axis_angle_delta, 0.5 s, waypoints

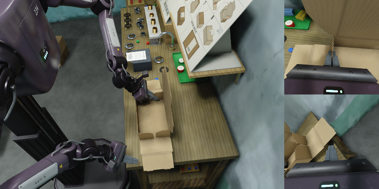R 347 -205 56, 73 1 -68, -45 -75 -49, 0. L 469 97 77, 68 -1 -73, -2 -100 0, 2. Base. Camera 416 -567 916, -1 64 -77, 99 -8 -8

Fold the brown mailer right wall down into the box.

right position: 5.4 -1.0 -0.7; rotation: 0.70 -0.14 -0.71 20.3
left position: 0.1 0.7 1.8; rotation: 0.90 0.24 0.35 0.3; gripper: 0.0
base: 0.0 0.0 0.0
